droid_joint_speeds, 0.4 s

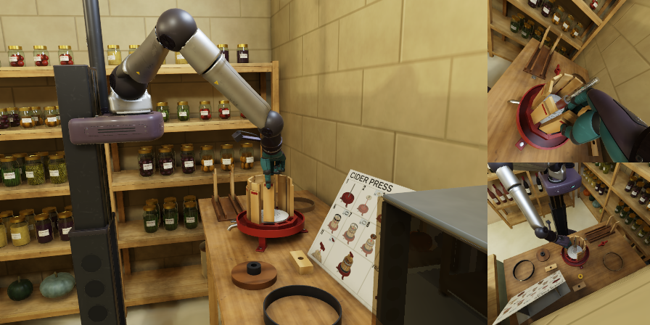R joints 62 72 43 91 -10 40 -103, 487 -132 215, 0 0 -100, 32 95 1, 11, tips 15 32 124, 23 58 125, 6 58 125, -10 40 63, -22 39 57. Torso joints 962. Base. Camera 199 -1204 515, 19 96 -20, 98 -20 -3

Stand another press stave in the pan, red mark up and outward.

[0.00, 0.05, -0.01, -0.01, -0.02, -0.03, -0.03, 1.00, 0.000, 0.000, 0.000, 0.000, 0.000, 0.000, 0.000, 0.000, 0.000, 0.000, 0.000, 0.000, 0.000, 0.000, 0.000, 0.000, 0.000, 0.000, 0.000]
